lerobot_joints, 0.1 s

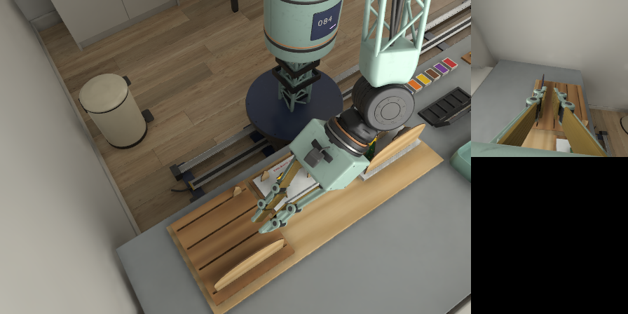R joints 31 46 108 89 -39 -39, 662 -629 220, -2 -72 -69, -100 2 1, 16. Torso joints 149. Camera 895 -784 965, -47 21 -86, 54 84 -8
{"j1.pos": 31.1, "j2.pos": 45.9, "j3.pos": 107.9, "j4.pos": 88.8, "j5.pos": -39.0, "j6.pos": -38.6, "grip.pos": 9, "t1.pos": 148.5}

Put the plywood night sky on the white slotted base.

{"j1.pos": 32.4, "j2.pos": 48.8, "j3.pos": 103.6, "j4.pos": 86.8, "j5.pos": -38.5, "j6.pos": -39.0, "grip.pos": 9, "t1.pos": 148.5}
